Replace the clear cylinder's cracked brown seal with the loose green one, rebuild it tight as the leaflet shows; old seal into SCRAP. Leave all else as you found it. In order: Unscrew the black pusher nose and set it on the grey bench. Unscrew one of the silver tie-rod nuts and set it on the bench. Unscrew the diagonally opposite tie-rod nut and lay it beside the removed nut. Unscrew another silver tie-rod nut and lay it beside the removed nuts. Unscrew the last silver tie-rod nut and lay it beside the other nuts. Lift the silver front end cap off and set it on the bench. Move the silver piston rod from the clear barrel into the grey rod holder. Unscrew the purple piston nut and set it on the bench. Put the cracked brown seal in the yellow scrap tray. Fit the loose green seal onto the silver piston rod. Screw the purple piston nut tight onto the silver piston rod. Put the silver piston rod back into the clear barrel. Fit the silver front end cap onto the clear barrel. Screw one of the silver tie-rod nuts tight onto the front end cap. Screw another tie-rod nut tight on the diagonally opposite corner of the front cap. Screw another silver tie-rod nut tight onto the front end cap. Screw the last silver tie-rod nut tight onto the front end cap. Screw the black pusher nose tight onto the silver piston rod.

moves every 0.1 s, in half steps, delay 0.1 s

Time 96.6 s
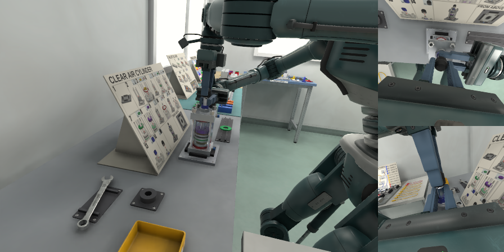C521 R518541418468500405405500532015e600522505 L521536420500600501516499599027e526487345

L500500500500384500500
L500500500500382500500
L502500499500382500500
L502500499500384500500
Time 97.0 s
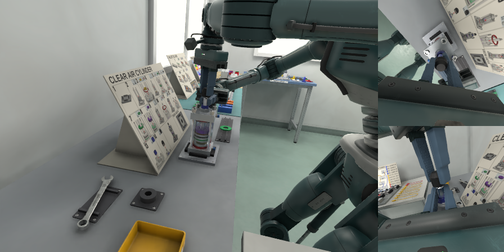C521 R518541418468500405405500532015e600522505 L520536420500600500433500574027e526487345

L500500500503384501500
L500500500503410501510
L500500500500458500509
hold
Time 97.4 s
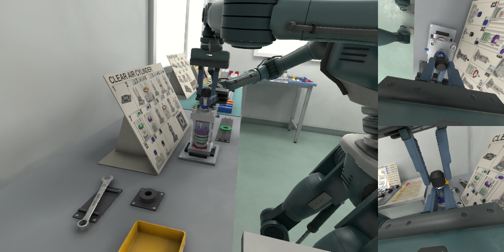C521 R518541418468500405405500532015e600521505 L521536420500600500402500521036e526488345

L500500500500498500500
L500498500500526500500
L502498499500574500500
L502500499500608500500
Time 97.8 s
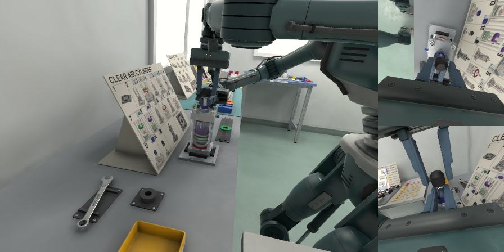C521 R518541418468500405405500532015e600521505 L521536420500600500416500554036e526487345

L500500500498616501500
L498500501498616501500
L500500500498618501500
L500500500500618500500
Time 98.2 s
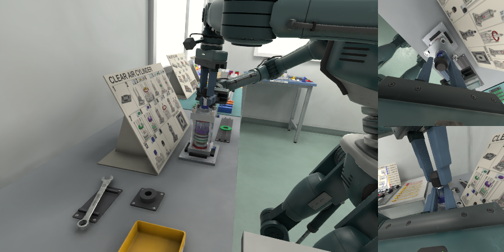C521 R518541418468500405405500532015e600521505 L521536420500600500479500598036e526487345

L500498500499616498500
L500498500498616501500
L501500502498618501500
L500500500498616501500
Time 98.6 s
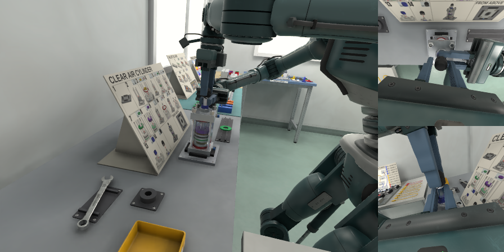C521 R518541418468500405405500532015e600521505 L521536420500600500563500578036e526486345

L500500500499616498500
L502500499499618498500
L502500499498618501500
L500500500498618501500
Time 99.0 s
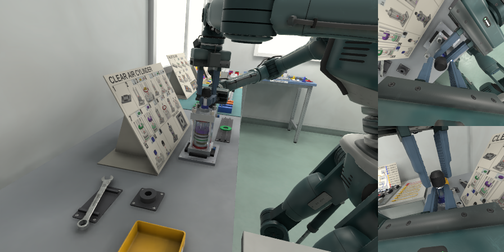C521 R518541418468500405405500532015e600521505 L521536420500600500600500500036e526486345

L500500500499618498500
L500500500499616498500
L500500500498616501500
L500500500498616501500
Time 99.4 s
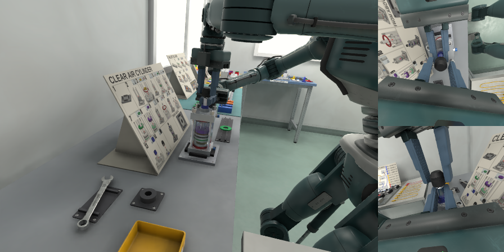C521 R518541418468500405405500532015e600521505 L521536420500600500563500422036e526485345

L500500500500618500500
L500500500500618500500
L500500500498618501500
L500500500498590501464
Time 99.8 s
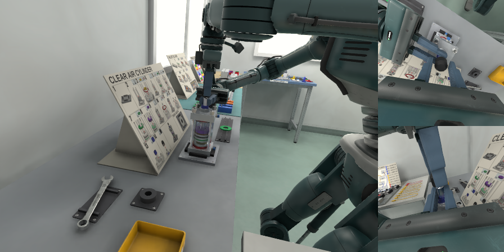C521 R518541418468500405405500532015e600521505 L521536420500600500478500402036e526485345

L500498500499542498500
hold
L500500500500500500500
L502500499501472502500
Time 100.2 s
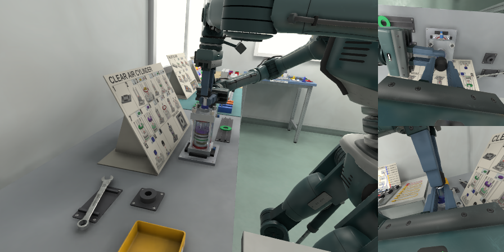C521 R518541418468500405405500532015e600521505 L521536420500600500460500408027e526485345

L502500499500426500500
L500498500500394500500
L500498500503384501500
L500498500503382501500
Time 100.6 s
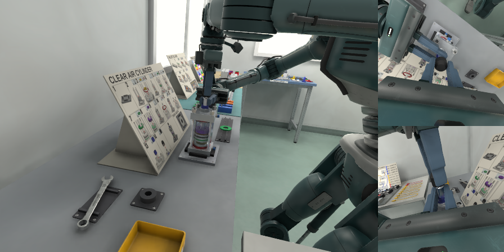C521 R518541418468500405405500532015e600521505 L521536420500600500529500404027e526485345

L500498500503382501500e498508501
L500500500503382501500
L500500500503384501500
L500498500503384501500
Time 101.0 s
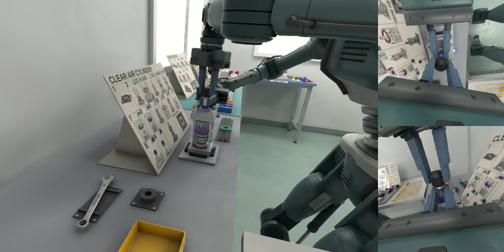C521 R518541418468501405405499532015e600521505 L521536420500600500593500463027e526486345

L500498500501384502500
L500498500501382502500
L500498500501382502500
L500498500501382502500
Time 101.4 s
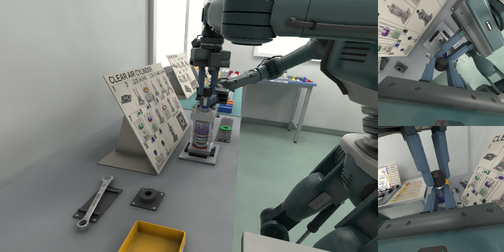C521 R518541418468500405405500532015e600521505 L521536420501600500581499559027e526487345

L500500500501384502500
L502500499501384502500
L502500499501382502500
L500498500500382500500
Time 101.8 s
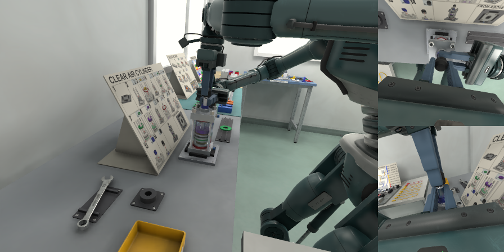C521 R518541418468500405405500532015e600521505 L521536420500600500516500599027e526487345

L500498500502382499500
L502500499503382501500
L502500499501384502500
L501498502500384500500
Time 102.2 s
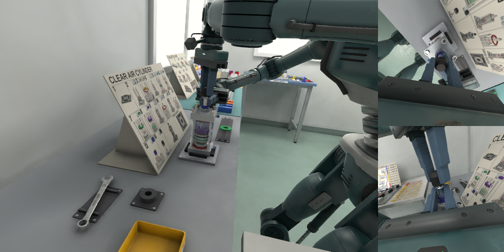C521 R518541418468500405405500532015e600521505 L521536420500600500433500575027e526487345

L500498500502382499500
L502498499502408499500
L502496499500458500500
L500496500500490500500
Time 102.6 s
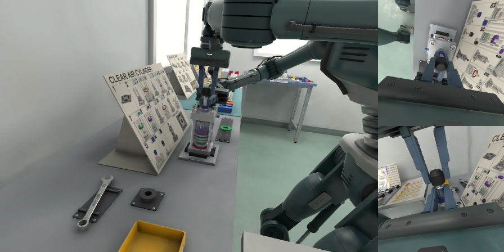C521 R518541418468500405405500532015e600521505 L521535420500600500402500520027e526487345

hold
hold
hold
R500498500500500500519 L500492500500502500500
L500484496500508500500
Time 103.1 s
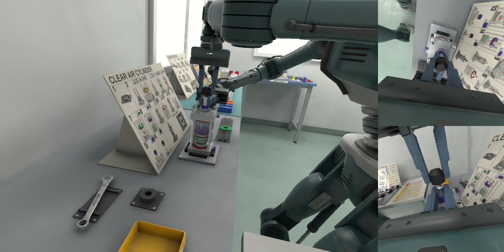C521 R518541418468500405405500532021e600521505 L521534420500600500402500521027e526487345

L495480473500526500500
L487484443500546500500
L480490413499562498500
R501500502 L475498391497574499500
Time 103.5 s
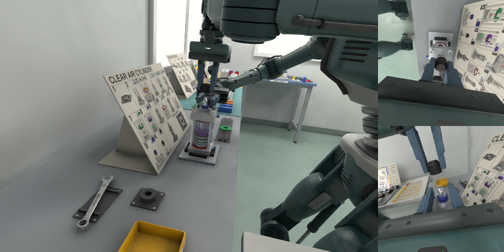C521 R518541418468500405405500532034e600521505 L518531409500600501414500551027e525486334

R508500519 L474510384497580499500
R515500540 L475522386497582499500
R521502564e532476521 L476538392497584499500
R526500582e538470525 L477554399498584501500
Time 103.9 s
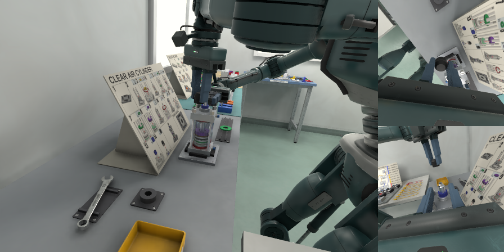C521 R521541427468500405405500532034e604518508 L512536384500600500460500591027e527489310

R529500587e540472524 L478570409500582500500
R529500587 L479580416499580498500
R528500589 L480586417497580499500
R529500587 L482586421498580501500
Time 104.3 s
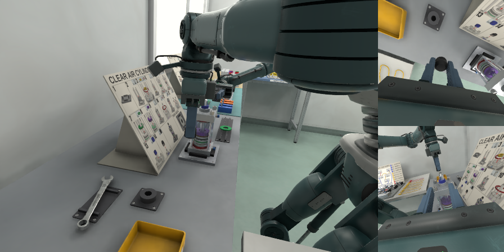C521 R528541446468500405405500532034e613512513 L507553364501600500520500598027e533495294

R528500581 L482588421500578500500
R525500571 L481588424500578500500
R516500551 L484590433500578500500
R509500529 L488588445498572501500
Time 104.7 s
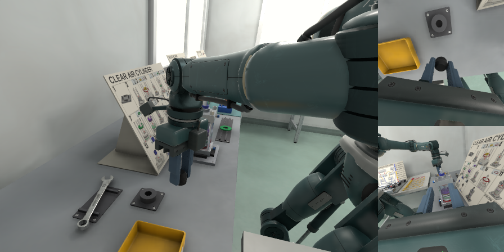C521 R533541462468500405405500532034e618509514 L503576347501600500576499565027e540501284

R505500513 L493574470498550501500
L497556490500528500500
L500534500
L501518502
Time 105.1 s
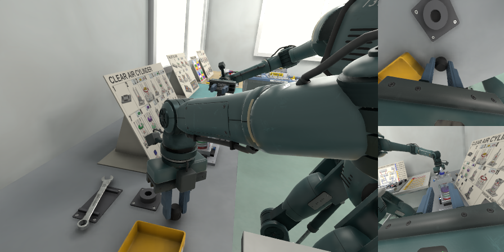C521 R533541463468500405405500532034e619508514 L502586344500600500587500550027e541506284

R499500498 L500508500
L500502500
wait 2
L500500500500502500513
hold
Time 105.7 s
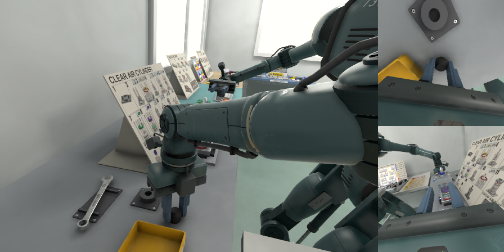C521 R533541463468500405405500532034e619509514 L502587344500600500587500550027e541506285

hold
hold
L500486500500506500500
L500460500500516500500
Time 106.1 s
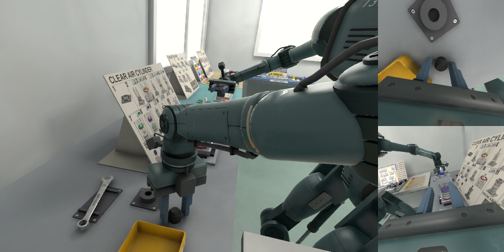C521 R533541463468500405405500532034e619509514 L503587344500600500587500549040e541506284

L502432512500536500481
L506414533500562500500
L512412555500582500500
L517420573500594500500e468464538
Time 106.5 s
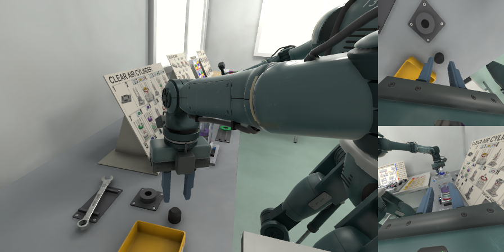C521 R533541463468500405405500532034e619508514 L503571349500600500599500514025e539499285

L520430583497600499500
L520432587497602499500
L521432589499602498500
L522436586500600500500
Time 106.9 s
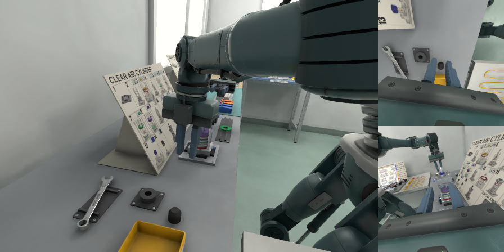C521 R533541463468500405405500532034e619509514 L508555367500600500581500442021e531492298

L525444589500602500500
L529454591500602500500
L534468593499602498500
L540482594498600501500
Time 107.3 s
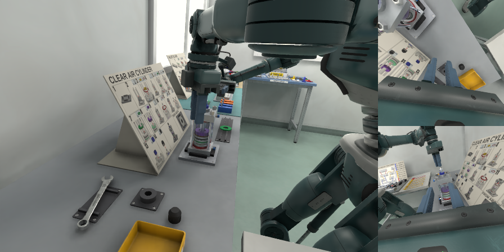C521 R533541463468500405405500532034e619509514 L514543387500600500516500401021e526488315

L543490597498600501500
L544496594500596500500
L536502576500578500500
L523506547500552500500
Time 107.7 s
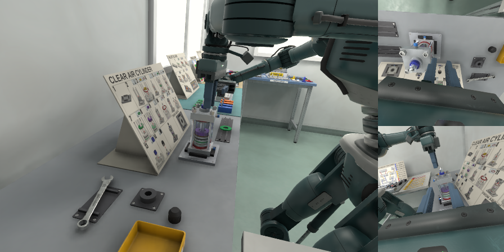C521 R533541463468500405405500532034e619509514 L524542408500600500446500416021e525487334

L511506521500530500500
L504504507
hold
hold
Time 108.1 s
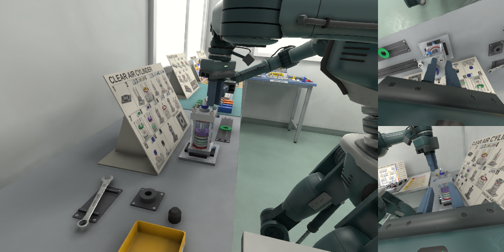C521 R533541463468500405405500532034e619509514 L526542412500600500431500428021e525487337

L499518498
L497534499502500499500
L497534499
L498522501
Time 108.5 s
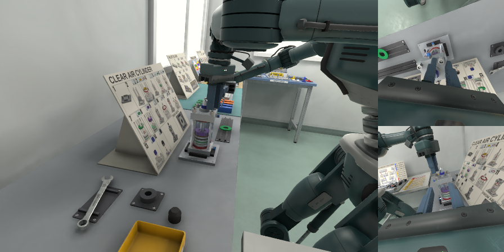C521 R533541463468500405405500532034e619509514 L526547412500600500431500428021e525490336

L500512500
hold
hold
L500500500500500500479
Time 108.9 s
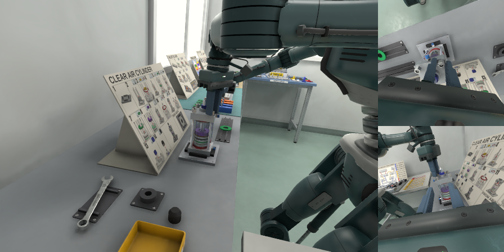C521 R533541463468500405405500532034e619509514 L526549412500600501431500428021e525491336

hold
hold
hold
hold
